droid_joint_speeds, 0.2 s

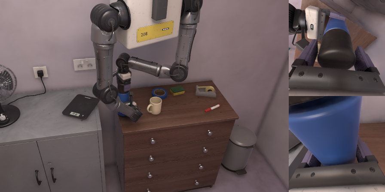R joints 2 8 -99 51 -84 75 -137, -147 -47 106, -99 9 -14, 9 100 0, 74. L joints 11 -4 -134 103 11 -98 -135, -144 -47 237, 0 -1 -100, -100 2 0, 83. Torso joints 757. Base. Camera 1076 -729 1227, -65 45 -61, 54 84 4

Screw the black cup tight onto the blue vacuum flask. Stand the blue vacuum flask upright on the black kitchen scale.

[0.00, 0.00, 0.00, 0.00, 0.00, 0.00, 0.00, 0.32, 0.00, 0.00, 0.00, 0.00, 0.00, 0.00, 0.00, 0.00, 0.000, 0.000, 0.000, 0.00]
